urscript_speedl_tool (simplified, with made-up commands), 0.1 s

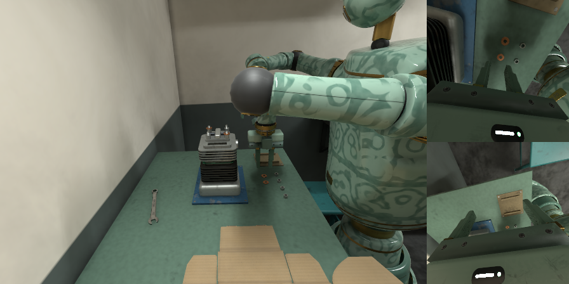R 171 277 959, 0 100 0, 100 0 -4, 104. L 157 381 696, 0 100 0, 100 0 -5, 31. Base. Camera 458, -2 38 92, 100 6 0

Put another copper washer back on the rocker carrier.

right: speedl(in_tool([0.000, 0.000, 0.000, 0.00, 0.00, 0.00]), a=5)
right: rq_move(14)
left: speedl(in_tool([-0.003, 0.019, 0.087, 0.00, 0.00, 0.00]), a=5)
left: rq_move(184)
set_base([0.000, 0.000, 0.00])
